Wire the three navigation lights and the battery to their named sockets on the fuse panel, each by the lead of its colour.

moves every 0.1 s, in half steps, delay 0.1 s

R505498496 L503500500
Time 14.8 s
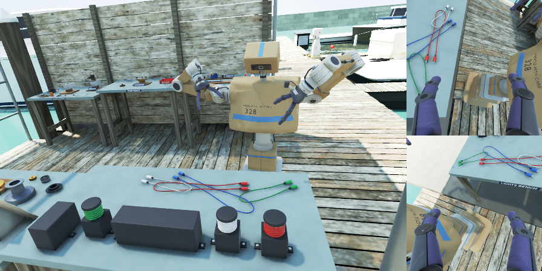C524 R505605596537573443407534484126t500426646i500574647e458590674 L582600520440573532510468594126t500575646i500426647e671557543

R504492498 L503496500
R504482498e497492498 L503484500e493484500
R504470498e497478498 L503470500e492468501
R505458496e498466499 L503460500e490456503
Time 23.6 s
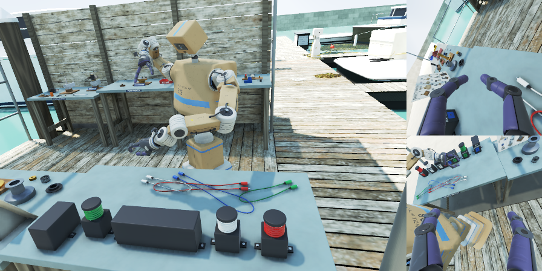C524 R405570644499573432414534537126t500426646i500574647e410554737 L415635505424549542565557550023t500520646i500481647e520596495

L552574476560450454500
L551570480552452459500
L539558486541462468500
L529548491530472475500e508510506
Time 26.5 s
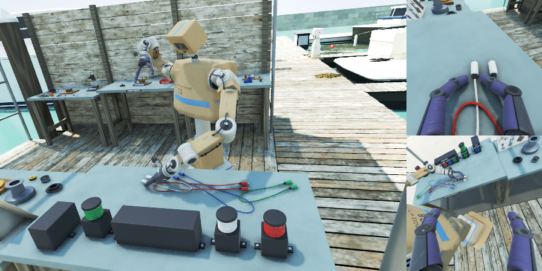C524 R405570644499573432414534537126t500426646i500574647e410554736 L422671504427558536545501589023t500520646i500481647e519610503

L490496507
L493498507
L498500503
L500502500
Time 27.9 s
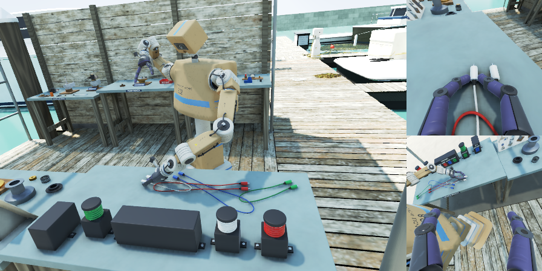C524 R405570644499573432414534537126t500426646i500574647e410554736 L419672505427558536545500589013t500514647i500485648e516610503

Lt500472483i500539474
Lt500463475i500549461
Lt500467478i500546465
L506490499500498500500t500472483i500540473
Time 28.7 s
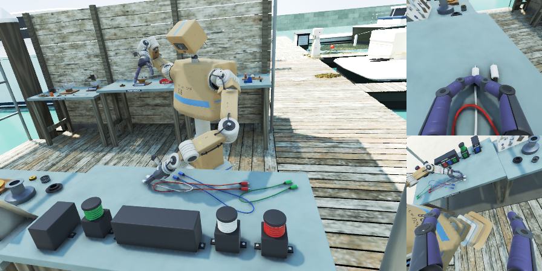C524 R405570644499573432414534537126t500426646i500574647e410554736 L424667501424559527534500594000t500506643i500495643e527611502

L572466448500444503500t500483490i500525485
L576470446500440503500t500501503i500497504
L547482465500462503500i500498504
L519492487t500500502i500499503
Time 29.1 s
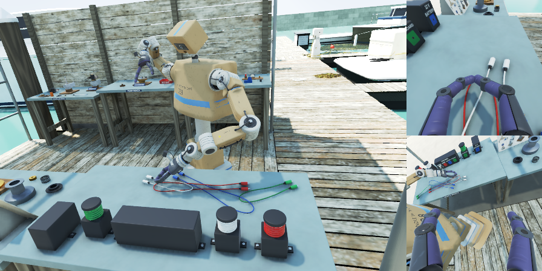C524 R405569644499573432414534537126t500426646i500574647e410554737 L437661491419558498498501600000t500508646i500493646e548609504

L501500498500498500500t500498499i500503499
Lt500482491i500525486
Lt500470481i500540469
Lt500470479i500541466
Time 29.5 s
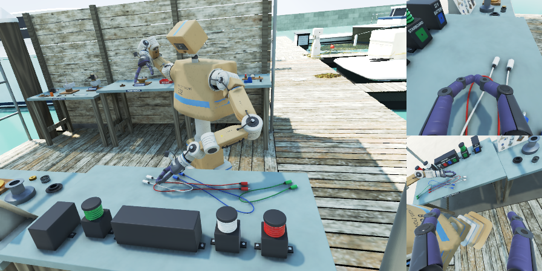C524 R405570644499573432414534537126t500426646i500574647e410554737 L437661490419558497497501600000t500505645i500495646e548609504

L500496503500504500500t500477484i500534474
L495496506500510500500t500496494i500513491
L489498509500522500500t500514500i500490500
L483498513500534500500t500518501i500482502
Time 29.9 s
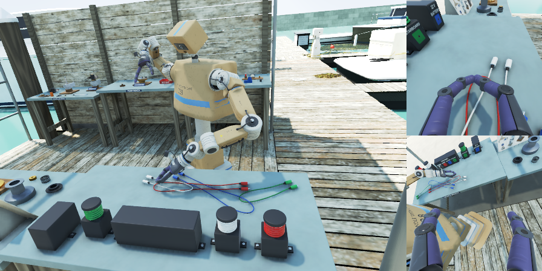C524 R405570644499573432414534537126t500426646i500574647e410554737 L436661492419558504506501600000t500508643i500495644e546609503

L478498516500542500500
L473498520500548500500t500507501i500489502
L474498518501544498500t500501501
L478496516501536498500i500499500
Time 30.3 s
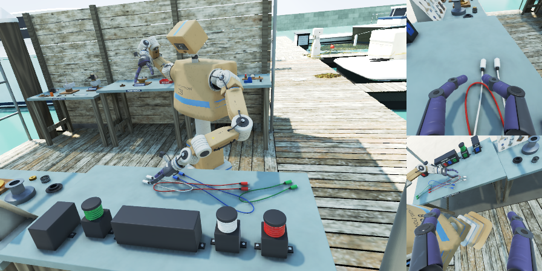C524 R405570644499573432414534537126t500426646i500574647e410554737 L431662496424558530537500593027t500522645i500479647e532607499

L485494514500522500500i500501500
L492496511500508500500t500499500
L498498506
L500498503t500499500i500501500
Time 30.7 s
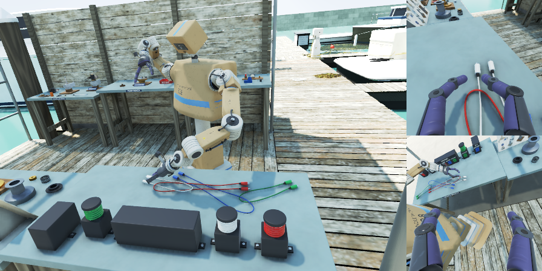C524 R405570644499573432414534537126t500426646i500574647e410554737 L428661498428558537546500589026t500522646i500479647e525605499

hold
Lt500499500i500501500
hold
L500496503
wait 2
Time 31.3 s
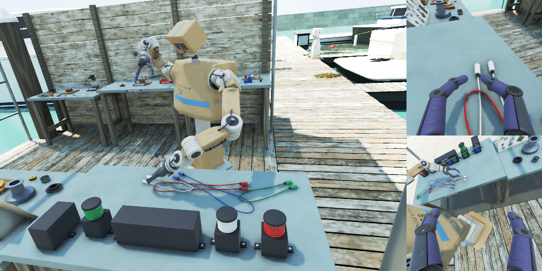C524 R405570644499573432414534537126t500426646i500574647e410554737 L428661498428558537546500589024t500520646i500480647e525605499

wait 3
L504496501
hold
hold
L502496501
hold
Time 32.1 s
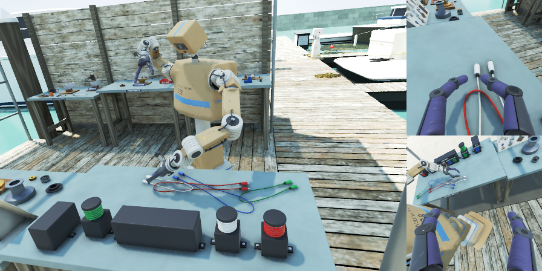C524 R405570644499573432414534537126t500426646i500574647e410554737 L428661498428558537546500589024t500520646i500480647e525605499

L499498504
L489502512
L479510519
L470526528
L469538529
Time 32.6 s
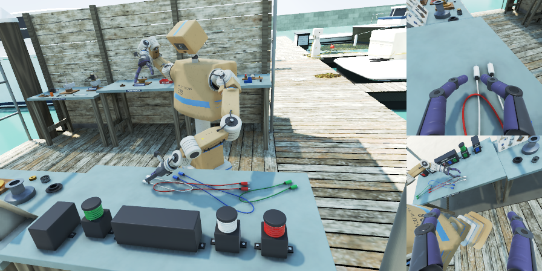C524 R405570644499573432414534537126t500426646i500574647e410554737 L425663501428558537546500589024t500520646i500480647e522607500

L476540522
L487534511
L496522505
L500510503
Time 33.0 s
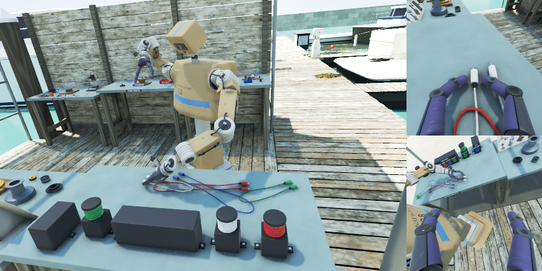C524 R405570644499573432414534537126t500426646i500574647e410554737 L420671505428558538546500589024t500520646i500480647e517610503

L503502500
hold
hold
Lt500496500i500505500
hold
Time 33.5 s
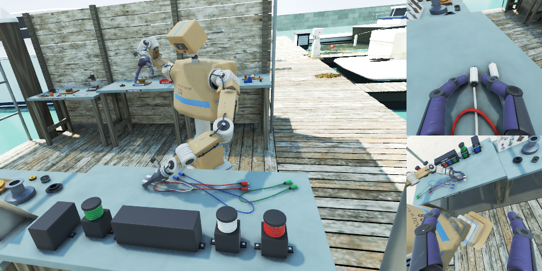C524 R405570644499573432414534537126t500426646i500574647e410554737 L420672505428558537546500589023t500520646i500481647e516611503

Lt500495500i500505500
Lt500495500i500505500
Lt500495500i500505500
Lt500495500i500505500
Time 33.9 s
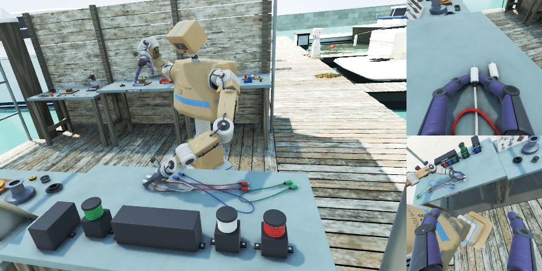C524 R405570644499573432414534537126t500426646i500574647e410554737 L420672505428558537546500589014t500516646i500486647e516610503

Lt500490496i500515494
Lt500476487i500534479
Lt500465477i500547462
Lt500465476i500547460
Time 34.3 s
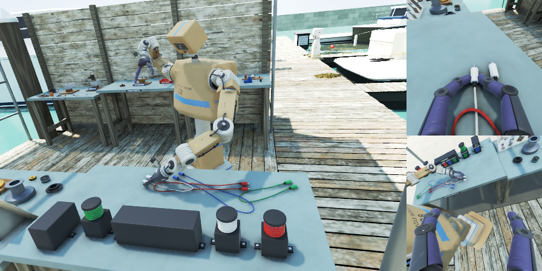C524 R405570644499573432414534537126t500426646i500574647e410554737 L420672505428558537546500589009t500513645i500488646e516611503

L503496500t500465477i500548461
L507488497500498500500
L513478492500494500500t500469481i500546466
L531468481499482502500t500474485i500540473
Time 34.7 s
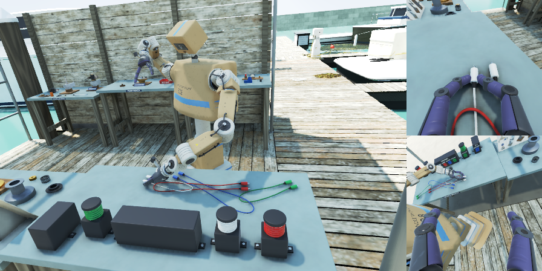C524 R405570644499573432414534537126t500426646i500574647e410554737 L421670504427558536544500590008t500512645i500488646e519610503

L548462468499468502500t500480490i500533481
L564462455502454501500t500483492i500528485e612500502
L574464445500442503500t500481491i500530483e617492508
L577470442500436503500t500477488i500535479e608486514
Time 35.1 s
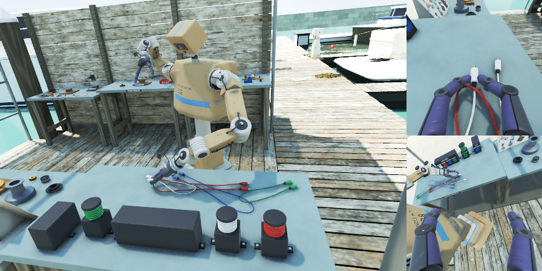C524 R405569644499573432414534537126t500426646i500574647e410554737 L433663494419558511513500599009t500513645i500488646e542610503

L575476443500436503500t500473485i500539474
L575480441499436502500t500470482i500543469
L574482438499436502500t500467479i500546464
L571486435499436502500t500465477i500548461
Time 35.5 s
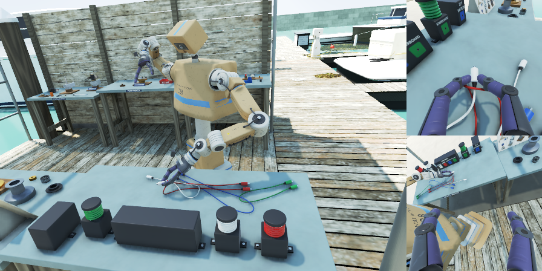C524 R405570644499573432414534537126t500426646i500574647e410554736 L449659480423557473468500595008t500513645i500488646e558607506

L571490433499436502500
L569494431500436500500
L566496429500436500500
L563498427497436500500e490546527
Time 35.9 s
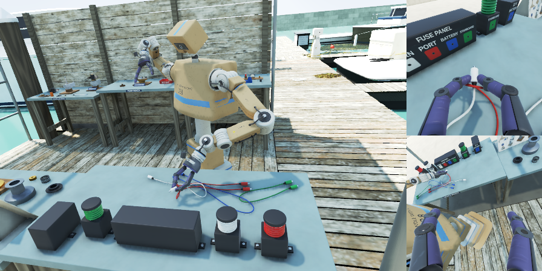C524 R405570644499573432414534537126t500426646i500574647e410554736 L464657465442557442429499570008t500512645i500488646e563607509

L559504424497436500500e474572543
L555512421498436499500e452578542
L544518426501442498500e438554517
L525522434500458500500
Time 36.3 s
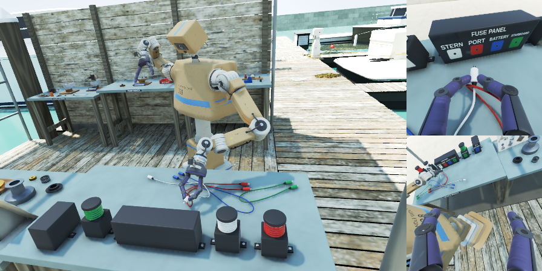C524 R405570644499573432414534537126t500426646i500574647e411554737 L476659448473557423406499533008t500512645i500488646e555620516

L511522447498474499500
L503514468
L499504487498496499500
L500500497t500468480i500545466
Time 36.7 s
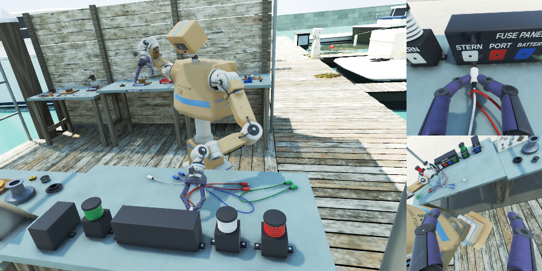C524 R405569644499573432414534537126t500426646i500574647e411554737 L478663440483557419402500521008t500512645i500488646e549622515

Lt500473485i500539474
L500498500t500479489i500532481
Lt500483493i500526487
hold
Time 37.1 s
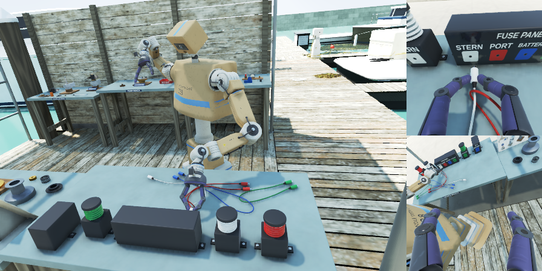C524 R405570644499573432414534537126t500426646i500574647e411554737 L477663440483557419402500521009t500513645i500488646e549622515

Lt500483492
hold
hold
L503500492
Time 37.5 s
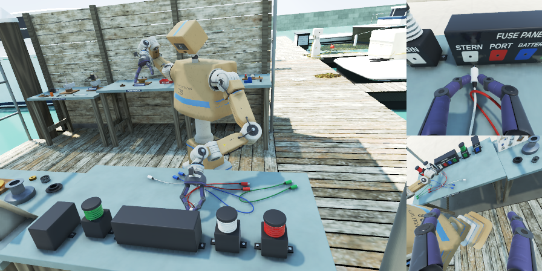C524 R405570644499573432414534537126t500426646i500574647e411554737 L477663440483557419402500521009t500514646i500488647e549622515

L506502485502498501500
L506502475
L504500471503498500500
L502500474
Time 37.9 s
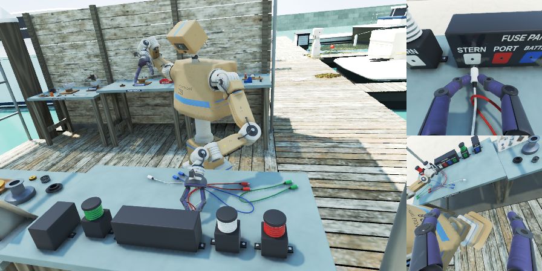C524 R405570644499573432414534537126t500426646i500574647e411554737 L478664435484558420402500520009t500514646i500488647e546623515

L500498480500498500500
L501498486
L500498490
L498496489
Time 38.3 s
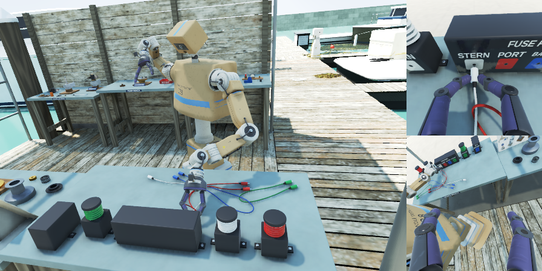C524 R405570644499573432414534537126t500426646i500574647e411554737 L478664432485558420402500519009t500514646i500488647e544623514

L497496488
L498496486t500480490i500528484
L497496483t500477488i500533480
L497496480t500474486i500538476
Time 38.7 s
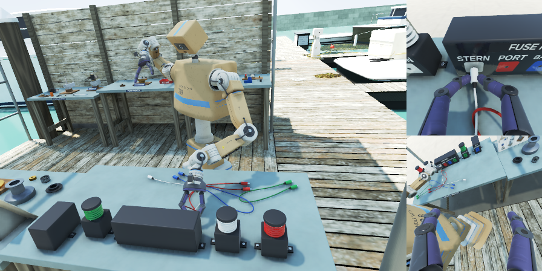C524 R405570644499573432414534537126t500426646i500574647e411554737 L477664430485558420402500519009t500513645i500488646e542623514

L499498477t500471483i500542472
L500498480t500468480i500545467
L498498482t500466477i500549461
hold
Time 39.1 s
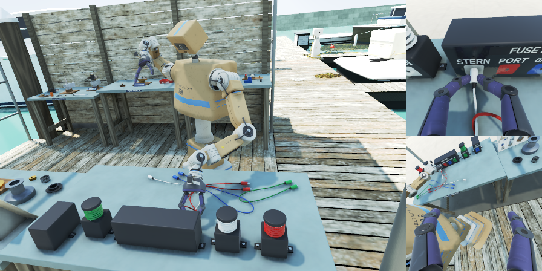C524 R405570645499573432414534537126t500426646i500574647e411554737 L477664429485558420402500519008t500512644i500487646e541623514

Lt500467478
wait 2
L501498491
L503498500
L503498502
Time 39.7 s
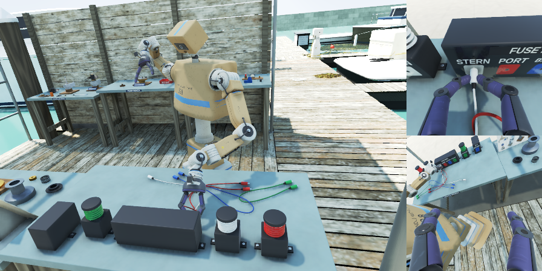C524 R405570644499573432414534537126t500426646i500574647e411554737 L477664429485558420402500519008t500512644i500487646e541623514

L504498505
hold
Lt500471483i500544469
Lt500472484i500542471
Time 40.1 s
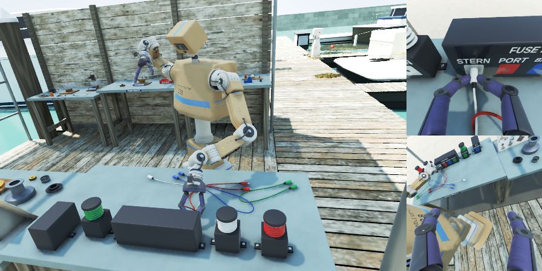C524 R405570644499573432414534537126t500426646i500574647e411554737 L477664429485558420402500519008t500512644i500487646e542623514

Lt500469481i500545466
Lt500474485i500538475
L502498501t500491496i500515494
L503498500t500501500i500499500
Lt500503500i500497500
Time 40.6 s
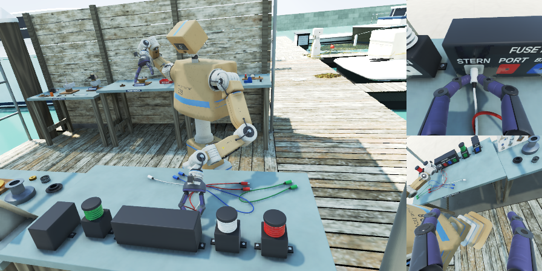C524 R405570644499573432414534537126t500426646i500574647e411554737 L477664429485558420402500519011t500514645i500487646e542623514

L503496500t500504500i500496500
L502490501e504494495
L503480507500502500500e509492494
L502462524500508500500t500501500i500497500
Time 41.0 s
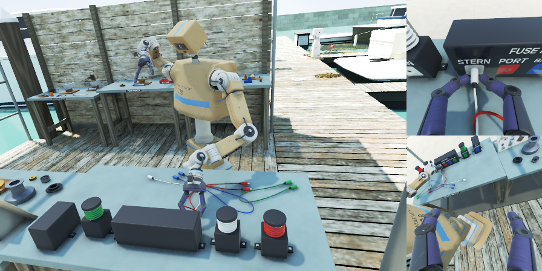C524 R405570644499573432414534537126t500426646i500574647e410554737 L477662429484558420402500519018t500518645i500483646e543622513

L499450546500520500500t500501501
L492454566500538500500t500502501e549518538
L483464579500554500500
L476478584500562500500
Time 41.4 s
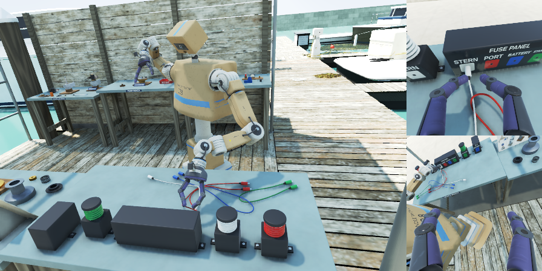C524 R405570644499573432414534537126t500426646i500574647e411554737 L475654442465558426410500543022t500519646i500481646e553625520

L469488584500564500500
L465496583500564500500e540474496
L462498581503564500500
L457500580503566500500
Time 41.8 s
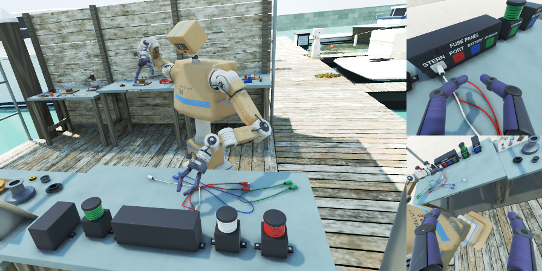C524 R405570644499573432414534537126t500426646i500574647e411554737 L467652460437558448437501578023t500520646i500481646e561621521

L455502579503566500500
L454504578502566501500
L452506577502564501500
L449506577502566501500
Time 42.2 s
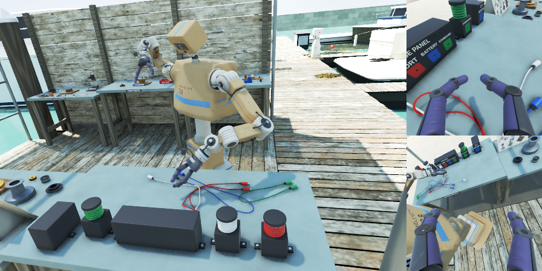C524 R405570644499573432414534537126t500426646i500574647e411554737 L456654476421558482479501598023t500520646i500481646e560617515

L451506575503566500500
L449508574503566500500
L447512573500564500500e417482455
L444514571500564500500
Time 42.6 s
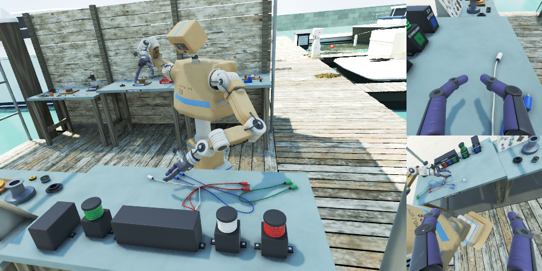C524 R405570644499573432414534537126t500426646i500574647e411554737 L445656493421559520525500597023t500520646i500481646e546614506

L448514566500560500500
L455514556501548498500
L463514545501534498500
L476512530500520500500
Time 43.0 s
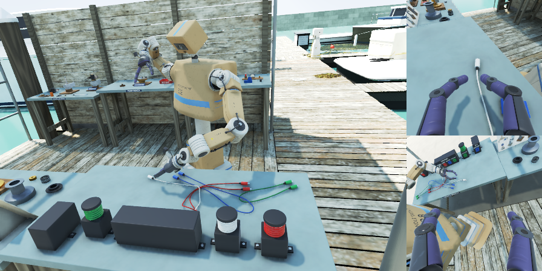C524 R405570644499573432414534537126t500426646i500574647e411554737 L435660505434559547557500582023t500520646i500481646e526610502

L489506515500508500500
L498502506500502500500
hold
hold
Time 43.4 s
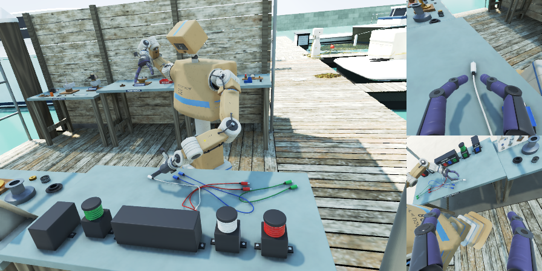C524 R405570644499573432414534537126t500426646i500574647e410554737 L434661507435558549561500580023t500520646i500481646e522610502

L500498500
hold
L502498501
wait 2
L490502510
L479508519
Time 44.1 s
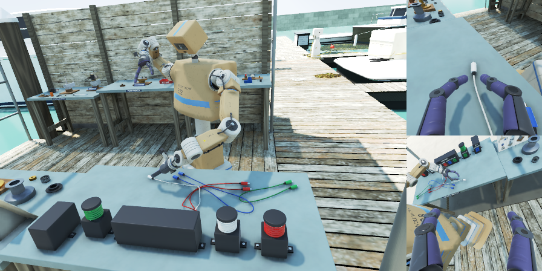C524 R405570644499573432414534537126t500426646i500574647e410554737 L433662507435559549560500580023t500520646i500481646e521610502

L466520527500502500500
L462532529
L470538525
L484536516
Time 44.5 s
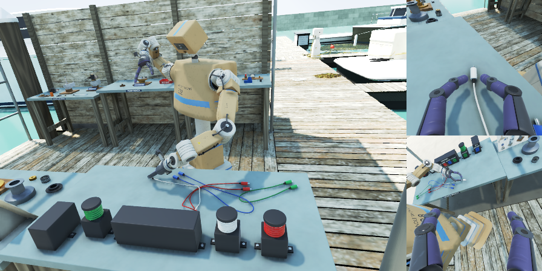C524 R405570644499573432414534537126t500426646i500574647e411554737 L426667513436558550561499579023t500520646i500481646e514613505

L495526506
L500512503
L503504500
hold
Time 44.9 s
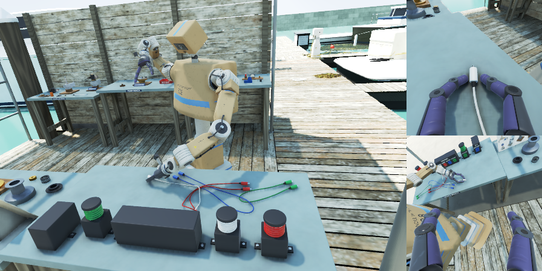C524 R405570644499573432414534537126t500426646i500574647e410554737 L424672514436558550561500579023t500519646i500481646e512613506

Lt500501500
hold
Lt500495500i500505500
Lt500496500i500504500
Lt500495500i500505500
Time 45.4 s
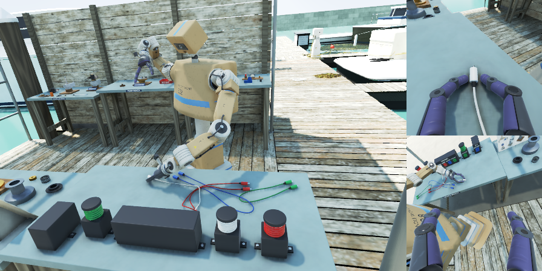C524 R405570644499573432414534537126t500426646i500574647e410554737 L424672514436558550561500579019t500518646i500483646e512613506

Lt500494500i500505500
Li500505500
Lt500494499i500505500
Lt500492497i500510496
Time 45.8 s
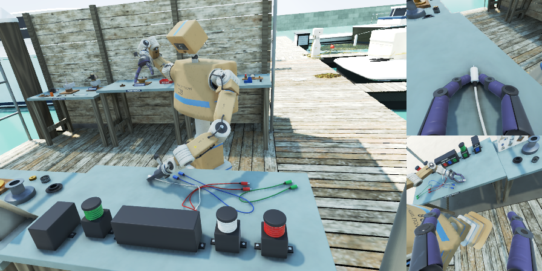C524 R405570644499573432414534537126t500426646i500574647e410554737 L424672514436558550561499579013t500516647i500487647e512613506

Lt500477488i500530482
Lt500466478i500544466
Lt500463475i500547462
L503498500t500464476
L507492497497498500500t500465477
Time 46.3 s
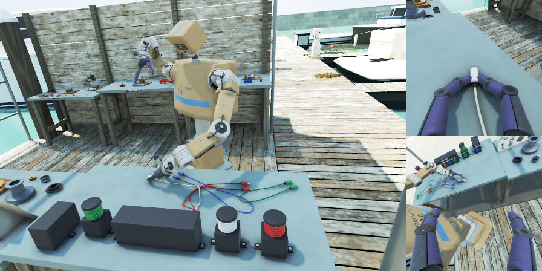C524 R405570644499573432414534537126t500426646i500574647e411554737 L424672514436558550561500579008t500513645i500488646e512613506

L513484492500494500500
L532472479500486500500t500470482i500542470
L556464467500476500500t500475486i500536477
L582464448499460502500t500480491i500528485
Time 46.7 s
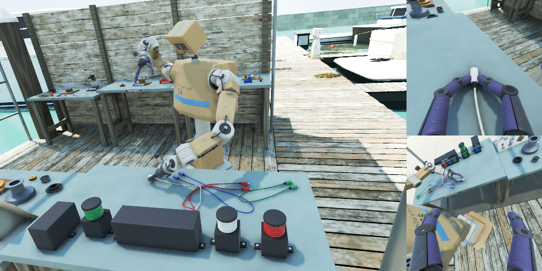C524 R405570644499573432414534537126t500426646i500574647e410554737 L428669511433559545555500583008t500513645i500488646e524616506

L600466436500444503500t500481491i500527485
L607470430500438503500t500478489i500532481
L606474428500436503500t500474486i500536477
L605478426500436503500t500470483i500540472
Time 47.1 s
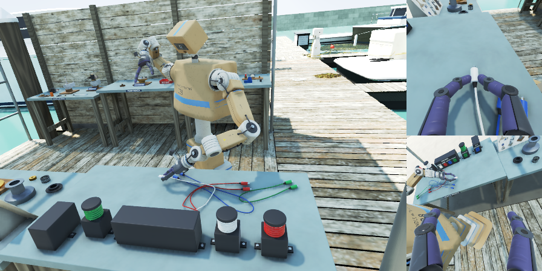C524 R405569644499573432414534537126t500426646i500574647e410554737 L448662497420559515519501598009t500514646i500488646e556617512

L604482424499436502500t500467480i500544467
L601484425499436502500t500465477i500547462
L599488424499436502500
L602490420499434502500
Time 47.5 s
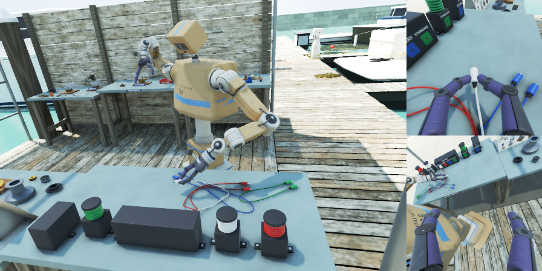C524 R405570644499573432414534537126t500426646i500574647e410554737 L470658480422558478473501596008t500513645i500488646e574614524

L600492419499434502500e536506556
L601496415499434502500
L599498414500434500500
L595502413500434500500
